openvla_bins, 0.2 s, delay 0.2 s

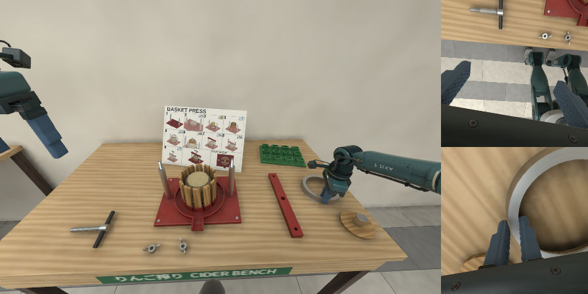R 413 200 634, 0 83 56, 32 -53 79, 14. L -340 2 281, 1 83 55, 99 5 -9, 110. Base. Head -2 34. Camera 550, 0 -83 -56

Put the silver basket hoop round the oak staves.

128 111 117 128 128 128 0 128 128 128 128 128 128 255 128 128 128 128 128
